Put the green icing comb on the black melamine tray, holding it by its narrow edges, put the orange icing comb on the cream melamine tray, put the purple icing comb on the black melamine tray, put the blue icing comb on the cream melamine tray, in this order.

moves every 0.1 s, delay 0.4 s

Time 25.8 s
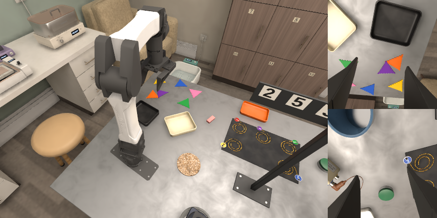C550 R630630287501600501419500558075 L487619382500600499418501557075

hold
L502502501500501500500
L506504502500502500500
L513509504500504500500
L521514505500506501500
L528520507499509501500
L532523508499510501500
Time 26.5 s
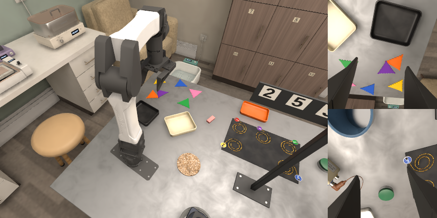C550 R630630287501600501419500558075 L487619382500600499418501557075

L534525509500511501500
L535525509500511501500
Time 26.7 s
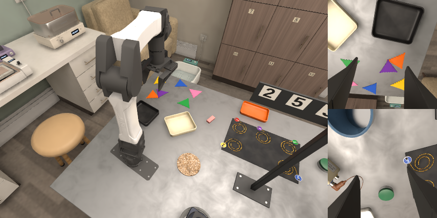C550 R630630287501600501419500558075 L491621383501600500421501561075

L535527509500511501500
L536528510500511502500
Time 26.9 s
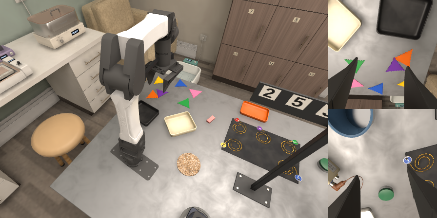C550 R630630287501600501419500558075 L495624384500600500424501565075

L537529512501512501500
L539531513501512501500
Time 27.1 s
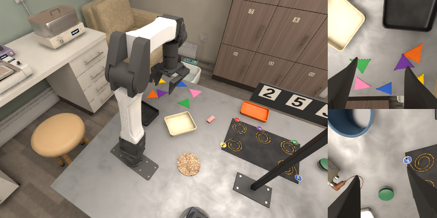C550 R630630287501600501419500558075 L503629386500600500430500572075

L536533512501512500500
L532533511501510500500
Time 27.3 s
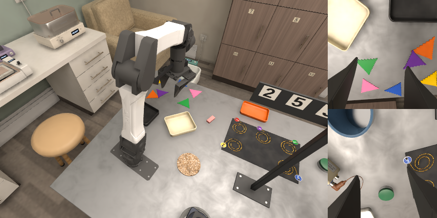C550 R630630287501600501419500558075 L509634387499600499435500576075

L524528509501508500500
L519521507501506500500
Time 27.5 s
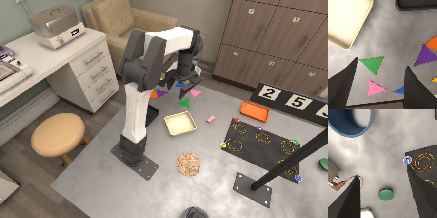C550 R630630287501600501419500558075 L516639389499600499441500581075

L512514505
L507507504
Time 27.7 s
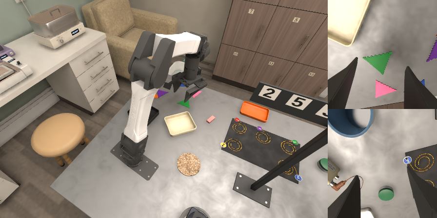C550 R630630287501600501419500558075 L522645391499600499446500584075

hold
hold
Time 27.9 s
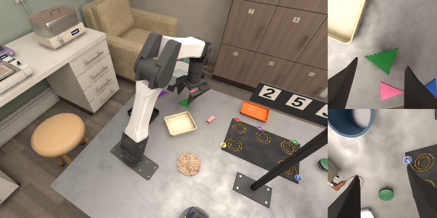C550 R630630287501600501419500558075 L524649391499600499449500586075

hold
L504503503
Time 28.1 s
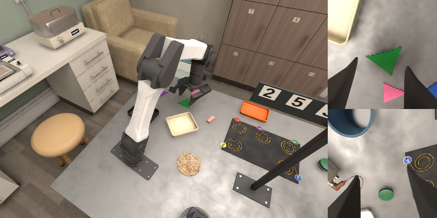C550 R630630287501600501419500558075 L526651392499600499450500587075

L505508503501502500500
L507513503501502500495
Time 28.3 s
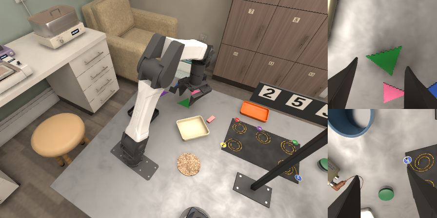C550 R630630287501600501419500558075 L526651392499600499450500587075

L507518503501502500500
L505521502500502500500
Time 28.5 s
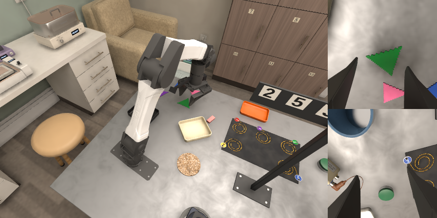C550 R630630287501600501419500558075 L526651392499600499450500587075

L501522500
L499520498
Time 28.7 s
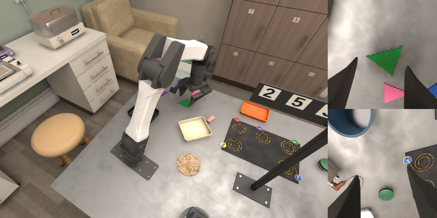C550 R630630287501600501419500558075 L527652392499600500451500587075

L499516497
L499513498
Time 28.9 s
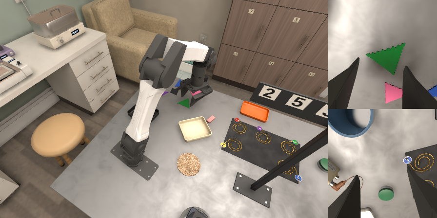C550 R630630287501600501419500558075 L528654393500600501451500587070

hold
hold
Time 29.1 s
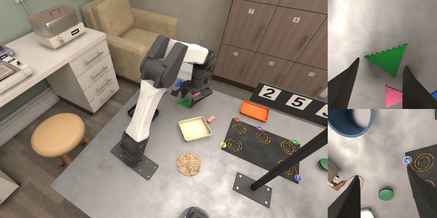C550 R630630287501600501419500558075 L529658393500600501452500588070

L499507498499501501497
hold
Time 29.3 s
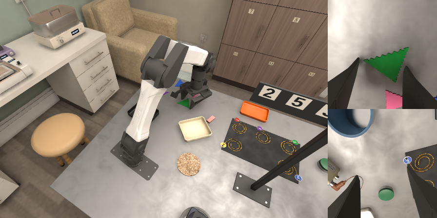C550 R630630287501600501419500558075 L528659393500600501452500588070

L499508498499501501497
hold
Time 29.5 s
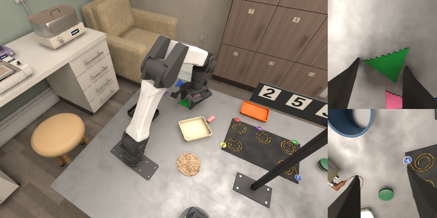C550 R630630287501600501419500558075 L528659393500600501452500588070

L499508498499501501497
hold
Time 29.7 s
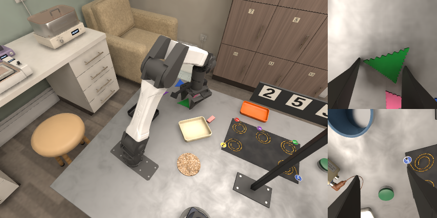C550 R630630287501600501419500558075 L528659393500600501452500588067

L499508499499501501497
hold
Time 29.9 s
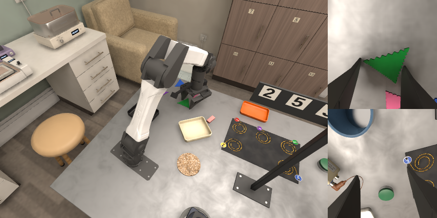C550 R630630287501600501419500558075 L528659393500600501452500588064

L500507498499501501497
hold
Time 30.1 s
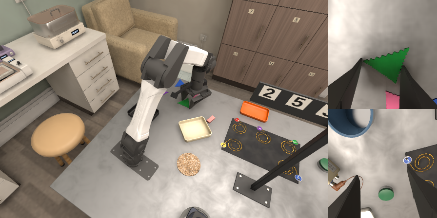C550 R630630287501600501419500558075 L528659393500600501452500588061

L499508499
L499508499499501501496
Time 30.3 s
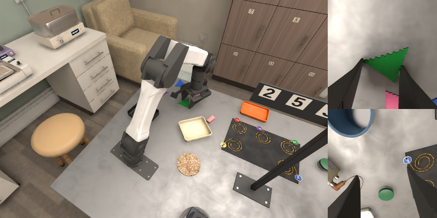C550 R630630287501600501419500558075 L528659393500600501452500588059

L499508498499501501508
hold
L499508498
hold
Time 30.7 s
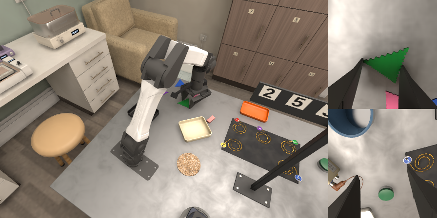C550 R630630287501600501419500558075 L528659393500600501452500588058

hold
L499497498
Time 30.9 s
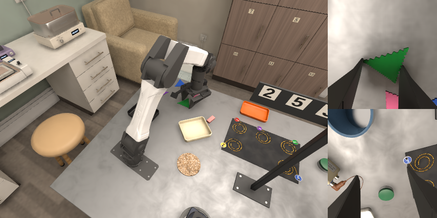C550 R630630287501600501419500558075 L528659393500600501452500588058

L499487498
L500477499
L501471502
L496469501
L489470498502500498500
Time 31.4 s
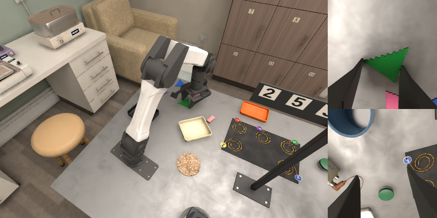C550 R630630287501600501419500558075 L528659392500600500452500588058

L477473495502498498500
L464480492502497499500
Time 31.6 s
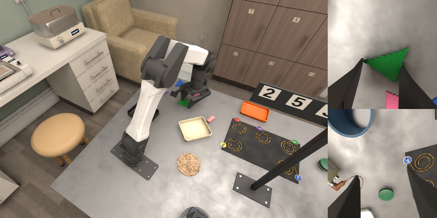C550 R630630287501600501419500558075 L527655392498600498452501588059

L452487486500496500500
L446493483500495500500
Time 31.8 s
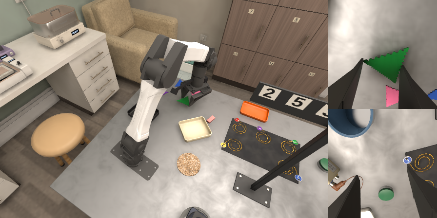C550 R630630287501600501419500558075 L526651391498600498452501588059

L442497483500495500500
L440500482500495500500
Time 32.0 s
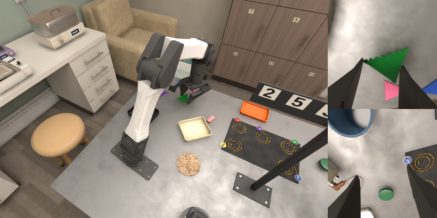C550 R630630287501600501419500558075 L522647391500600500451500587059

L440503482501495500500
L442506481501495499500
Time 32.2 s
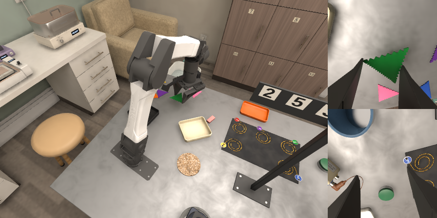C550 R630630287501600501419500558075 L516645389499600500449500586059

L450508483501496499500
L458510485501496500500
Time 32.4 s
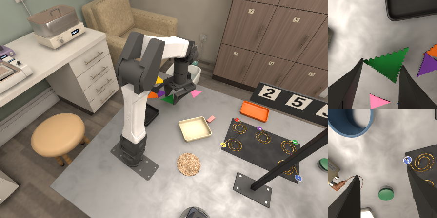C550 R630630287501600501419500558075 L502645385499600499445500583059

L470509489
L479507492
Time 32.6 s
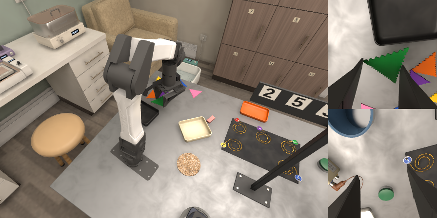C550 R630630287501600501419500558075 L491645382499600499442500581059

L489504496
L495502498
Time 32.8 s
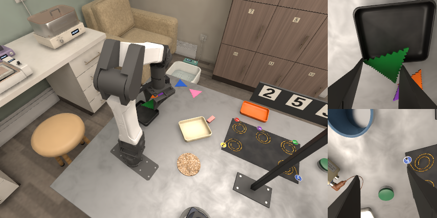C550 R630630287501600501419500558075 L482647379499600499440500580059

hold
hold
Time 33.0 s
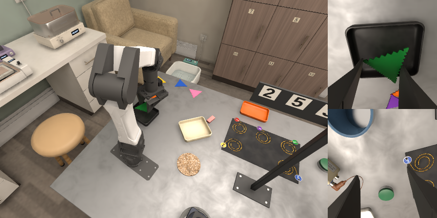C550 R630630287501600501419500558075 L477649377498600499438500579059

L496505500500499500500
L492511500
